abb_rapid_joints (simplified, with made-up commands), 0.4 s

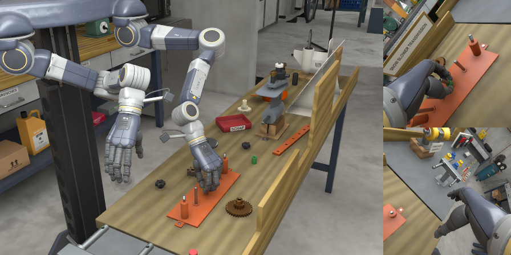R joints -66 63 66 89 -85 -83 42, 519 -118 196, 0 2 -100, 55 -84 -2, 96, tips 15 -12 123, 21 106 124, 4 106 125, -13 107 122, -28 104 102. L joints 29 81 -121 84 39 -45 84, 558 113 36, 0 0 -100, -100 8 0, 14, tips 15 -32 125, 24 -60 126, 7 -62 125, -10 -40 64, -21 -39 58. Torso joints 595. Base. Camera 1270 -583 735, -66 60 -44, 68 73 -2
T_ROB_R: MoveAbsJ [-65.7,63.2,66.3,88.7,-85.0,-83.2,42.3], v10, fine, tool0;
T_ROB_R: g_MoveTo 96.0;
T_ROB_R: Set_thumb [15.0,-12.0,123.1];
T_ROB_R: Set_index [21.1,105.6,124.2];
T_ROB_R: Set_middle [4.0,106.3,125.3];
T_ROB_R: Set_ring [-12.5,106.7,121.6];
T_ROB_R: Set_little [-28.1,104.4,102.2];
T_ROB_L: MoveAbsJ [28.7,81.5,-121.3,84.4,38.8,-44.8,84.4], v10, fine, tool0;
T_ROB_L: g_MoveTo 13.7;
T_ROB_L: Set_thumb [15.1,-32.0,124.6];
T_ROB_L: Set_index [24.4,-59.6,125.5];
T_ROB_L: Set_middle [6.6,-61.7,125.0];
T_ROB_L: Set_ring [-9.9,-40.0,64.3];
T_ROB_L: Set_little [-20.9,-39.4,57.7];
Set_torso [594.6];
Set_base [0.0,0.0,0.0];

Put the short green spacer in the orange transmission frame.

T_ROB_R: MoveAbsJ [-65.7,63.2,66.4,88.6,-85.0,-83.1,42.4], v10, fine, tool0;
T_ROB_L: MoveAbsJ [28.5,79.7,-121.6,83.0,37.1,-44.2,84.8], v30, fine, tool0;
T_ROB_L: g_MoveTo 11.7;
T_ROB_L: Set_thumb [15.0,-32.1,124.5];
T_ROB_L: Set_index [24.0,-58.0,125.0];
T_ROB_L: Set_middle [6.5,-60.7,124.6];
T_ROB_L: Set_ring [-10.0,-40.2,64.3];
T_ROB_L: Set_little [-20.6,-39.4,57.5];
Set_base [-0.1,0.0,0.0];
